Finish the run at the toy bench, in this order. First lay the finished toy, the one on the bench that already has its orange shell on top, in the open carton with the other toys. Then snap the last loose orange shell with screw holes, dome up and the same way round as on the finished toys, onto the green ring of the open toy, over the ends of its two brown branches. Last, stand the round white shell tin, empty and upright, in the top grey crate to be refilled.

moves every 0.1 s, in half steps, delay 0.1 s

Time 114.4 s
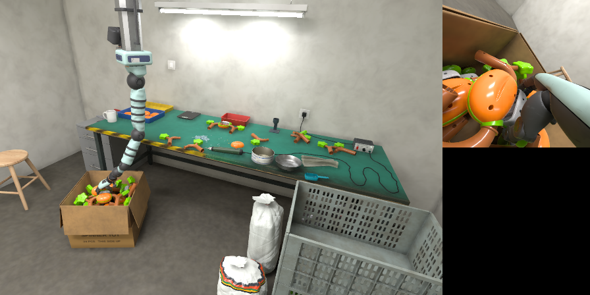C526 R292791632493597523403499475070t515505624i525593625m505588625r488543556l472540551e360673653

hold
Rm500501500
Rt501500500i500500501m500501500
Rt500498500i500502500m500503500
Rt500492500i501506500m500508500r500499502l500499502
Rt500489500i501507500m500512500r500498506l500499504
Rt500490500i501509499r500497507l500499504
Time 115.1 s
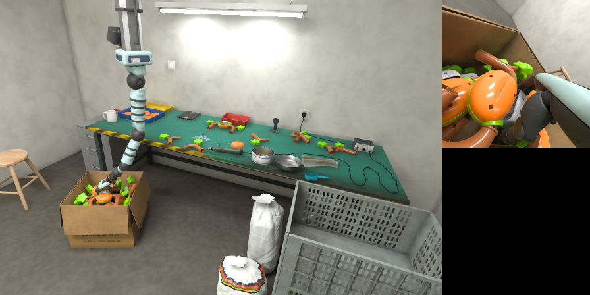C526 R292791632493597523403499475077t515502624i525597626m505592625r488543556l472540551e360673653

Rt500496500i500504499m500504500r500498506l500499505
Rr500500504l500499504
Rr500500503l500499504
hold
R500498500
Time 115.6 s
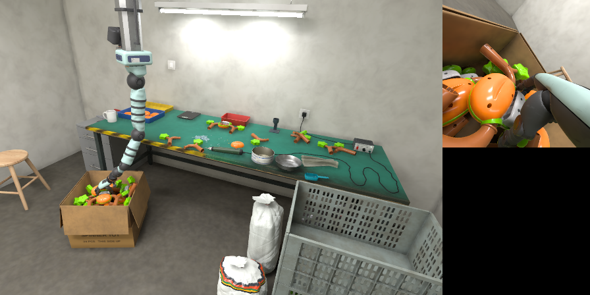C526 R292791632493597523403499475094t515494624i526604625m505600625r489540565l473538559e360673653

hold
R500498500i500499500
R497482499506498498500i500499501
R494462499512498497500i500498501
R493446497515500497500i500498501
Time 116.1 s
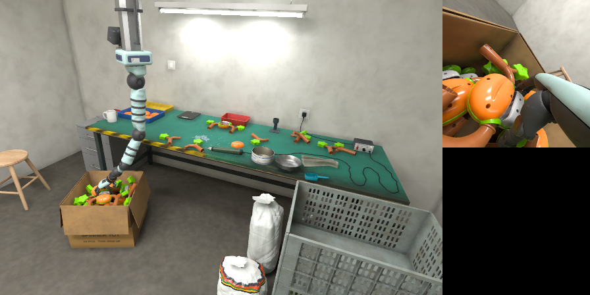C526 R292788632493596526403500474094t515494624i526603625m505600625r489540566l473538559e363673656

R490436492515500497500i500497500
R486426485515500497500
R485418481514500496500
R494414476513502494500
R504416473509502492500
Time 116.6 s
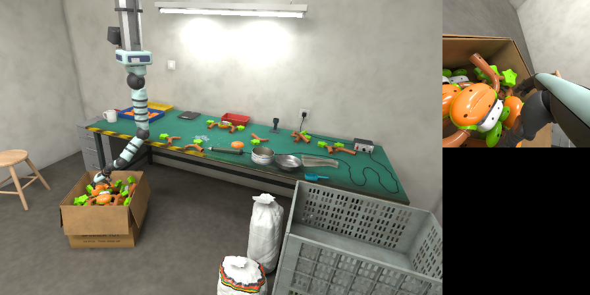C526 R289770630496592538404506474092t515494624i525600625m505600625r489540566l473538559e367673660

R506446480
R503482493502500496500
hold
hold
hold
